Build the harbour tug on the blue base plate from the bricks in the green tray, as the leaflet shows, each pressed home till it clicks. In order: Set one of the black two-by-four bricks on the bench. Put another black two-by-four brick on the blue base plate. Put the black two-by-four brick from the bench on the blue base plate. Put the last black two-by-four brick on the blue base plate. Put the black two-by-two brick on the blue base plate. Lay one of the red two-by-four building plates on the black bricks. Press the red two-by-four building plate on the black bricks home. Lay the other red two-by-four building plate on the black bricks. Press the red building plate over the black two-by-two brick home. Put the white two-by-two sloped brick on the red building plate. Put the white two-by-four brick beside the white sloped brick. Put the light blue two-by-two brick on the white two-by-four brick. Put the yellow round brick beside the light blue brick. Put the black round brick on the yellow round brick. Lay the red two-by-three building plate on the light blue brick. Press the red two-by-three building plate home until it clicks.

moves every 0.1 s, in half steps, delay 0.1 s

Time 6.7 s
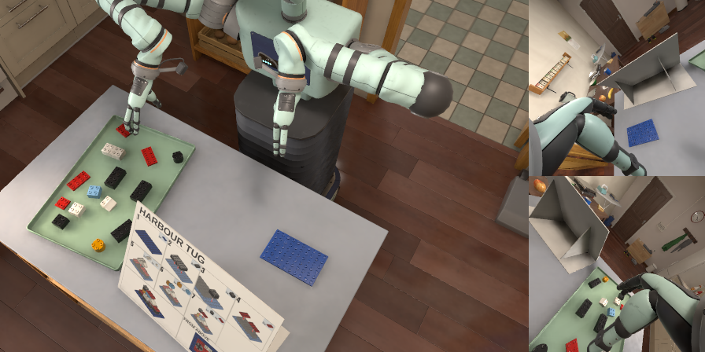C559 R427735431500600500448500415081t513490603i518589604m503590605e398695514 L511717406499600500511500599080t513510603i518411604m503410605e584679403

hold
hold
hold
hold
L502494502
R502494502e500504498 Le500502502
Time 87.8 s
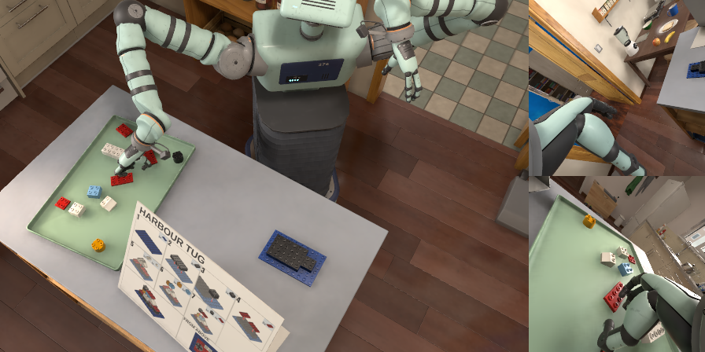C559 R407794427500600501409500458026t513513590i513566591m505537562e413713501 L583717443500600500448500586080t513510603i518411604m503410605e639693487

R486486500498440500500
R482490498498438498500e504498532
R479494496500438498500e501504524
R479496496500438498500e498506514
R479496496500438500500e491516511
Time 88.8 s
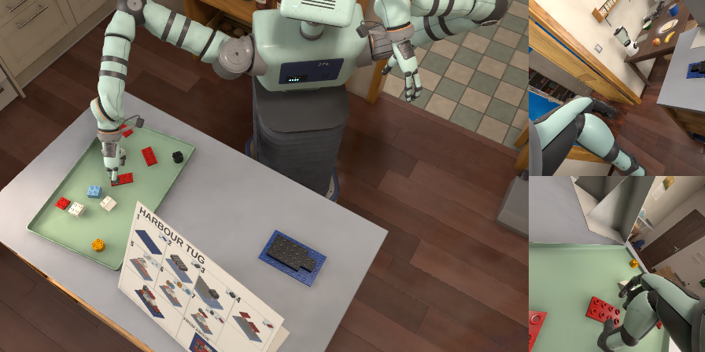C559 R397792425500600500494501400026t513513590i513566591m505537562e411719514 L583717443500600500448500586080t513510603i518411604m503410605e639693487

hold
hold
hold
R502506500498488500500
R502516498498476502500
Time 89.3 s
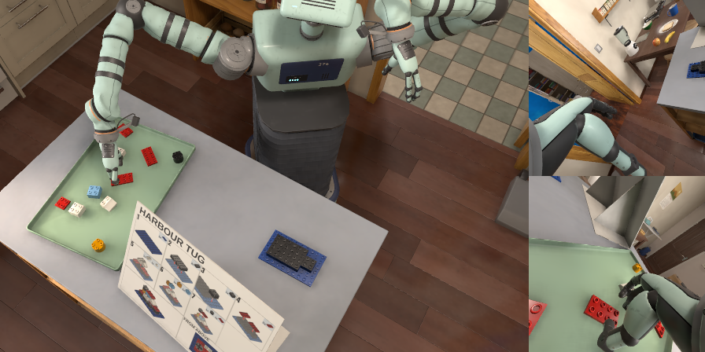C559 R396792424500600501500501400026t513513590i513566591m505537562e410721514 L583717443500600500448500586080t513510603i518411604m503410605e639693487

R502518498500472502500
R500518500500472500500
R500520500500480500500
R502520500
R502516502500498500500
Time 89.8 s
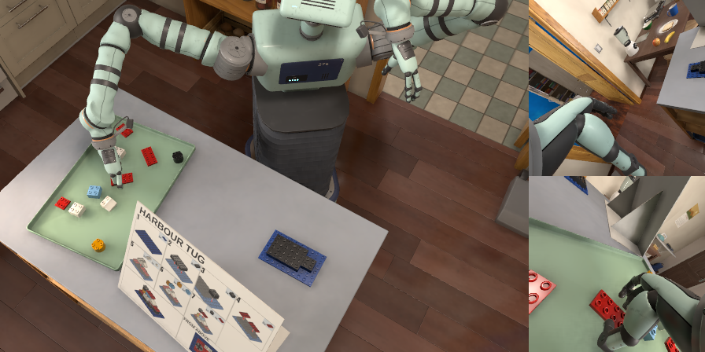C559 R396798423500600500523500403026t513513590i513566591m505537562e407727511 L583717443500600500448500586080t513510603i518411604m503410605e639693487

R502510502
hold
R500500504
hold
Ri500500501
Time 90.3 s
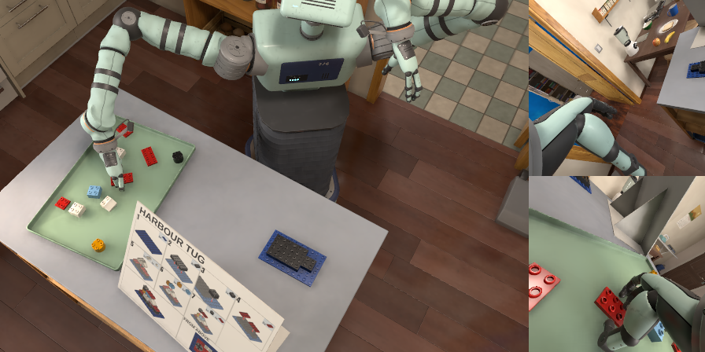C559 R396800423500600500524500403026t513513590i513566591m505537562e407728510 L583717443500600500448500586080t513510603i518411604m503410605e639693487

Rt500502500i500498501
Rt501504500i501495501
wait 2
Rt500502500i500495500
hold
Rt499496500i500495500
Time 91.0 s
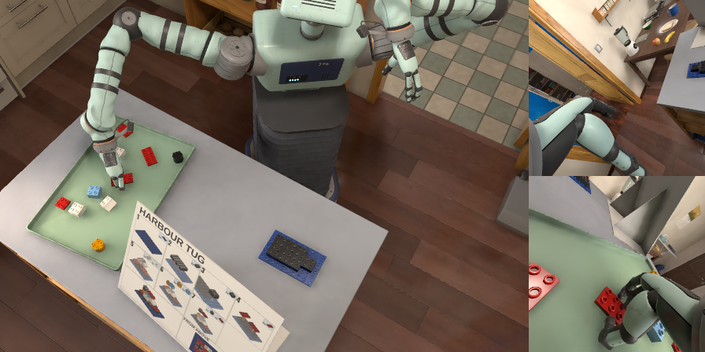C559 R396800423500600500524500403020t514517590i514562591m505537562e407728510 L583717443500600500448500586080t513510603i518411604m503410605e639693487

Rt500497500i500500501
Rt500502500i500497500m500500499
Rt501508499i501494498m500500497
Rt501512498i502491497
R500490502m500500497
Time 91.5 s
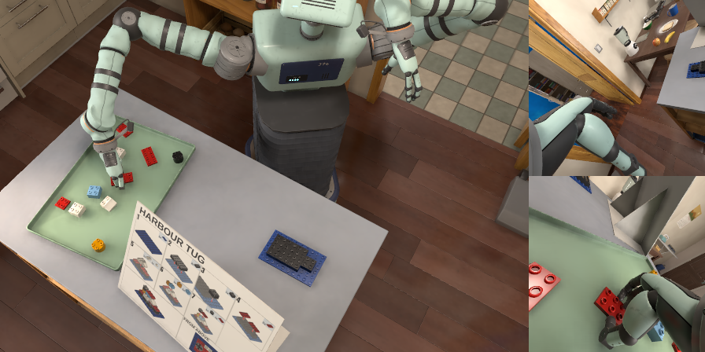C559 R396801424500600500524500403017t514517590i514558590m505537561e407728510 L583717443500600500448500586080t513510603i518411604m503410605e639693487

R502480502t501511497i502490496m500500497
R504464502i501489496
R510452499500498500500m500500497
R531442488500494500500
R554440478500488500500
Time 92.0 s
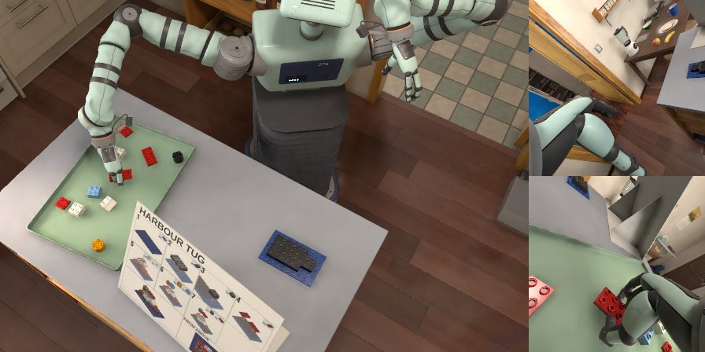C559 R398793423500600500525500403016t514519591i514558591m505537557e407727512 L583717443500600500448500586080t513510603i518411604m503410605e639693487

R575460467502484498500m500500498
R590482459502482498500
R595494455502480498500
R598496456502480496500m500501498
R598496456502480496500
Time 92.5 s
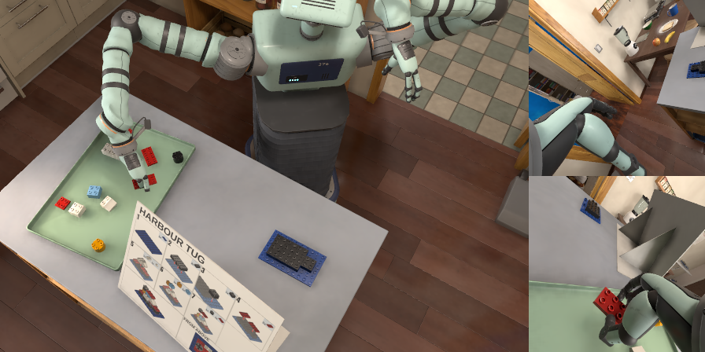C559 R420786412501600502540502409016t514519591i514558591m505537554e407725504 L583717443500600500448500586080t513510603i518411604m503410605e639693487

R598496456502480498500
R598496456502480498500
R598496458502480498500
R598498456502482498500
R596498457502482498500
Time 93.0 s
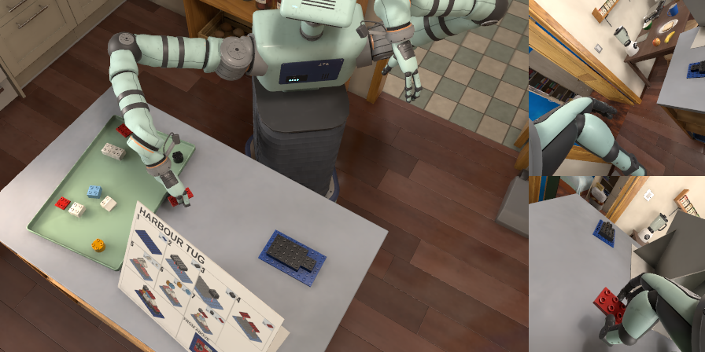C559 R447786400502600505557503418017t514519591i514558591m505538553e407728486 L583717443500600500448500586080t513510603i518411604m503410605e639693487

R598496456502480498500
R598496456502480498500e534512411
R598496456502480498500e542510411
R598494456502480498500
R598498458502482498500
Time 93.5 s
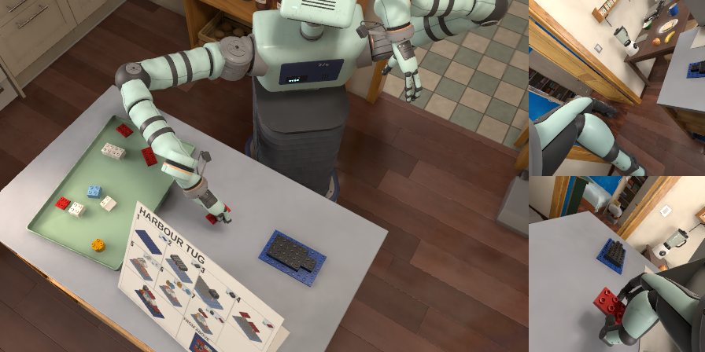C559 R473786387503600509571505430017t514519591i514558591m505538553e415733463 L583717443500600500448500586080t513510603i518411604m503410605e639693487

R596498459500482500500
R594496459500482500500
R590496459502482498500
R582500464502484498500
R571502468500486500500
